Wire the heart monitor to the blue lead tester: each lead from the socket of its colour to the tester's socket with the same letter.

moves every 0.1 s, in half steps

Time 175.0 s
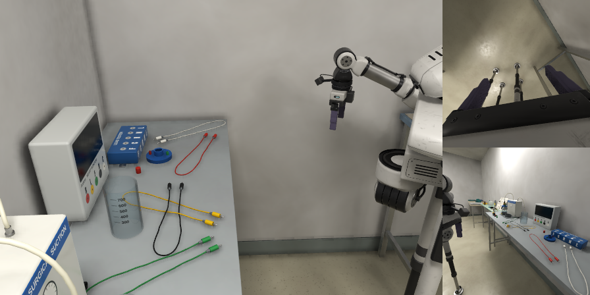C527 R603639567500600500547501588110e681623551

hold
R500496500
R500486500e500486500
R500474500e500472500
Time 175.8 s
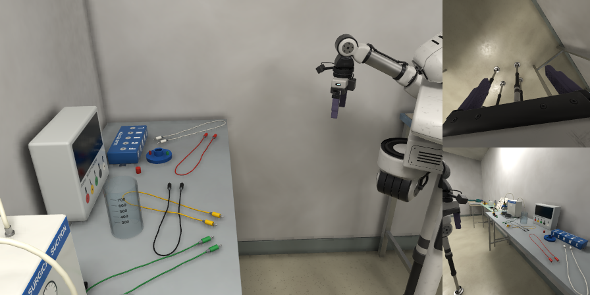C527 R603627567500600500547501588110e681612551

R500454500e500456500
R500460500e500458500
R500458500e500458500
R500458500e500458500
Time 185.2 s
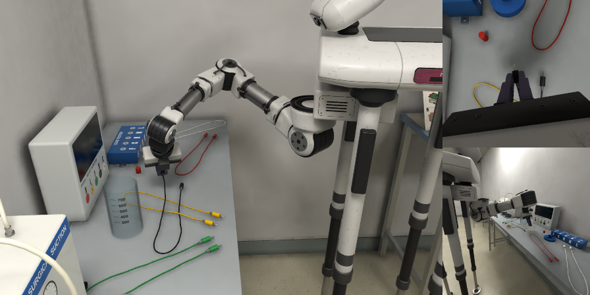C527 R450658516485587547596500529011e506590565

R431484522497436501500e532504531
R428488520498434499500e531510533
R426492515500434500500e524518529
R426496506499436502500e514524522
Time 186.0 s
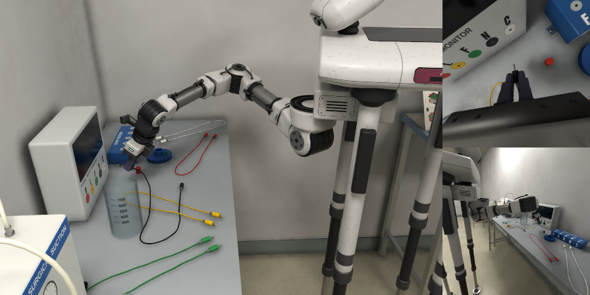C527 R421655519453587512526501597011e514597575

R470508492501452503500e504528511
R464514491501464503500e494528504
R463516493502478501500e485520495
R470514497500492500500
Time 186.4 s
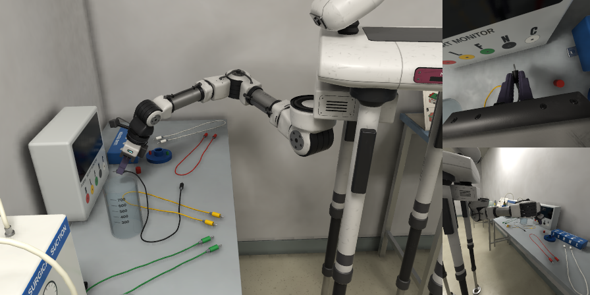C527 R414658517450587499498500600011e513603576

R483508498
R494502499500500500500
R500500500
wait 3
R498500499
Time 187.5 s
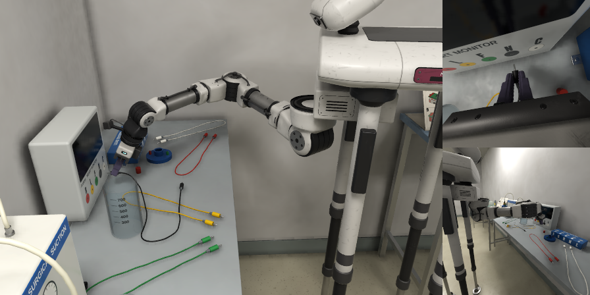C527 R410659517450587499497500600011e510604574

R489500499
R487500498
R487500498
R489500499
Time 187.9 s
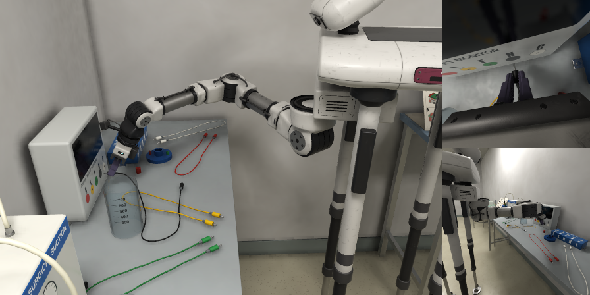C527 R407659517450587499497500600011e508605573

R490500502
R488500501
R487500498
R489500499
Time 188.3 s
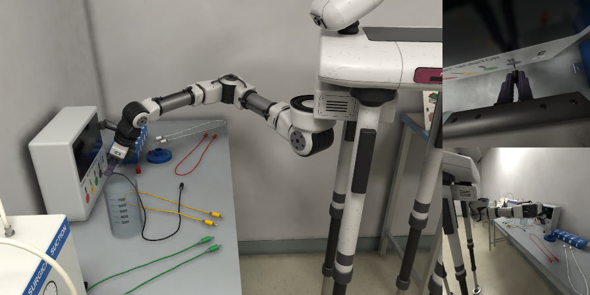C527 R405659517450587499497500600011e507606572

R488500501
R487500498
R487500500
R483500498e493496492
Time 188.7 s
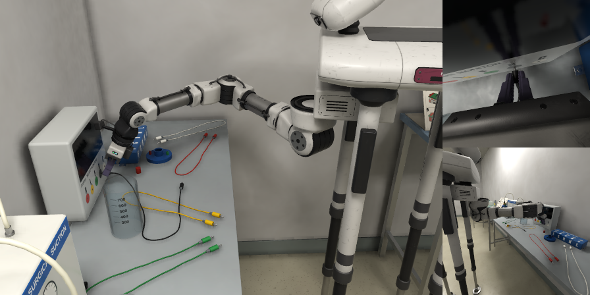C527 R403659517451587499497500600011e506606570

R485500499
R480502499
R476502499
R498502499500500500500
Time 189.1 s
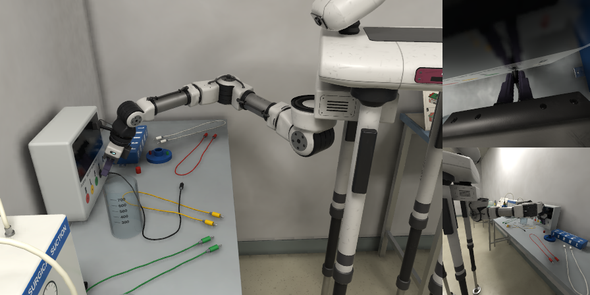C527 R402659517452588499497500600011e504605569

R504502500499500502500
hold
hold
hold
hold
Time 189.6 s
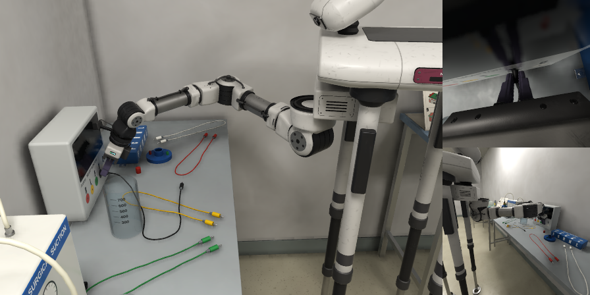C527 R401659517450587499497500600011e505606570

R500500500500500500500
hold
hold
hold
R502500501500500500513
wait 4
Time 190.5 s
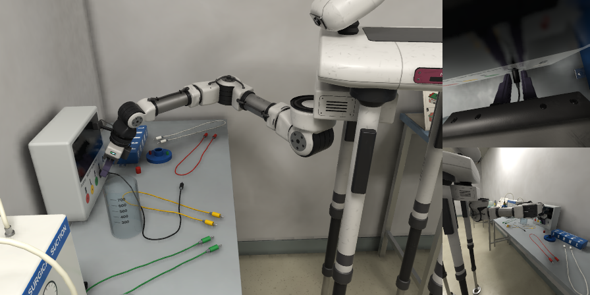C527 R402659517450587499497500600024e505606570

hold
hold
R510484498
R527464500500502500510
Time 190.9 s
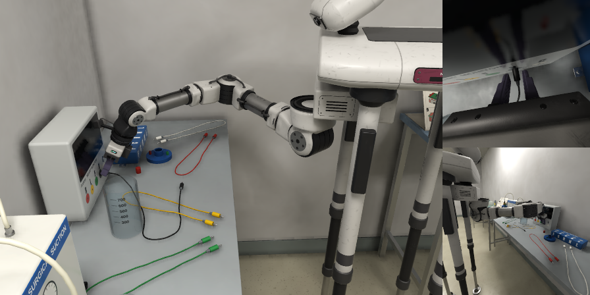C527 R403656517450587499498500600024e506605570

R543460499498512504500
R554468499497528510500e533466518
R556488499497542512500e526466510
R555506498497550514500e517476506
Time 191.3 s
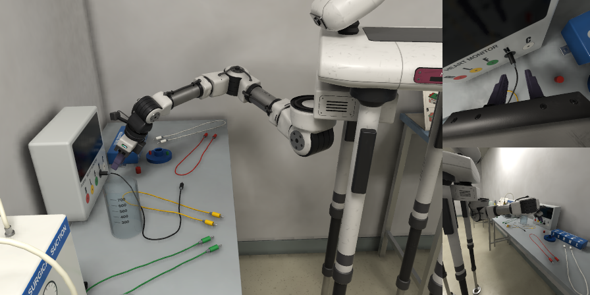C527 R415651517445583509521503598034e512599574

R557518497496556513500e504484497
R563518498495562511500e492486489
R571518497491568505500e482490482
R574518494487570500500e478498481
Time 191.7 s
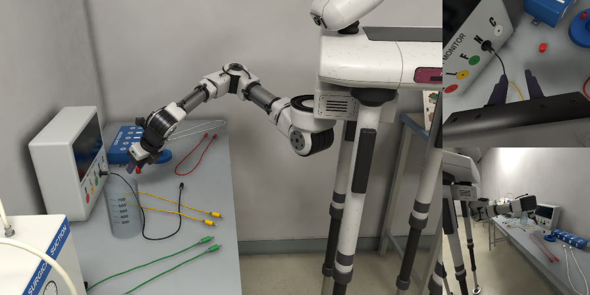C527 R429655516450581531563510577034e511596572

R581516493483572494500e479504483
R588514489479572488500e483508489
R593514487478568485500e489512495
R596512486478562481500e496516503
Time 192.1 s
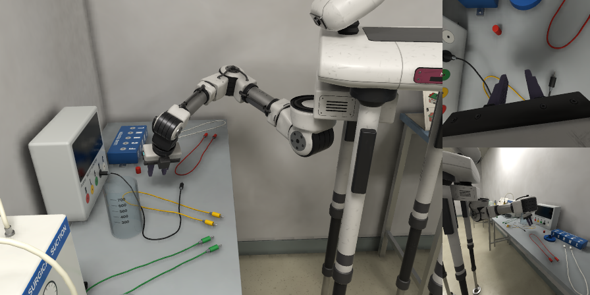C527 R448658514475589538593512535034e508597570

R589510486479554479500e505496503
R578508487482546482500e513480504
R562506488485536486500e513490506
R543504490488526488500e510504512
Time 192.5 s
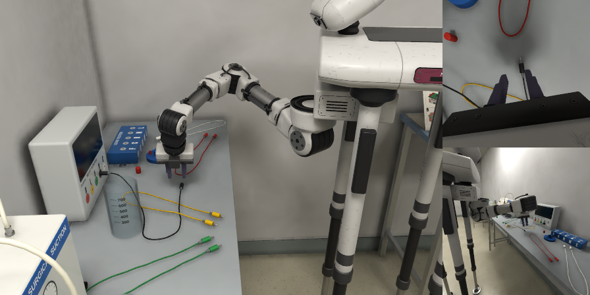C527 R464659511496595531600503503034e510596571

R525502494493514492500e505504507
hold
hold
hold
hold
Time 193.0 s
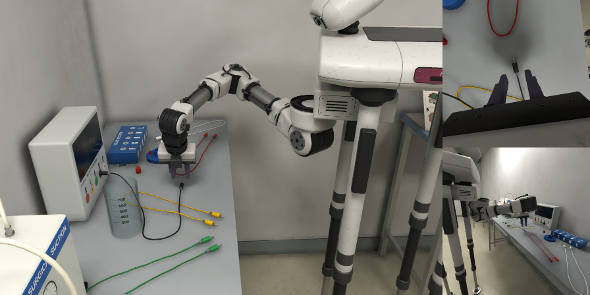C527 R466660511500596530600500499034e511596572

R498516504
R498532508
R497538510498500499500
R497536510
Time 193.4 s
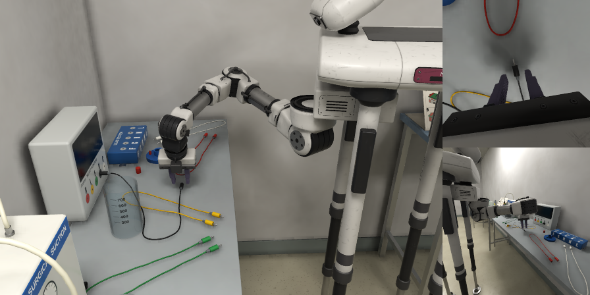C527 R465666513500596529600500499034e511599573

R500532509
R501526507
R500518504
R498512504
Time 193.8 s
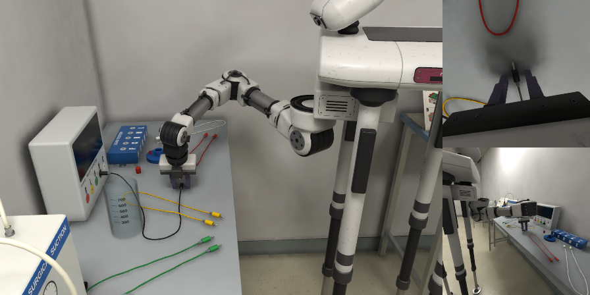C527 R465671514500596529600500499034e511603574

hold
hold
R500502500500500500466
hold
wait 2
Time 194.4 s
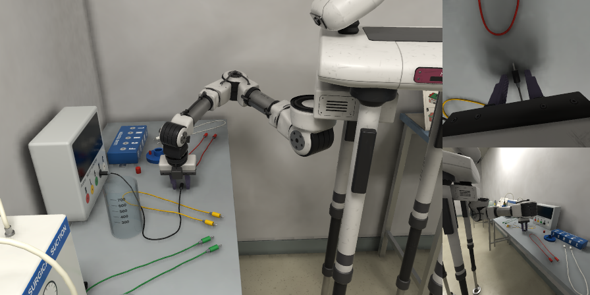C527 R465671514501596529600500499026e511603574

hold
hold
hold
hold
R499476502e505480498
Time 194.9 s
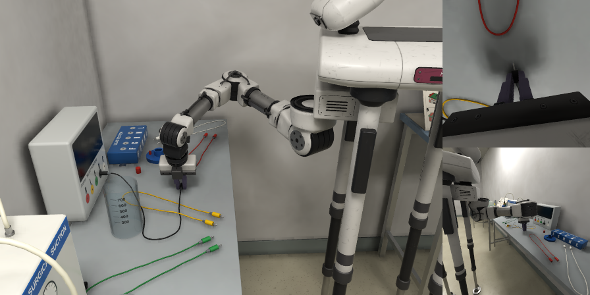C527 R465671514500596529600500499011e511603574

R502452505
R504434524491504500500
R503432548482510500500
R504444580470518503500
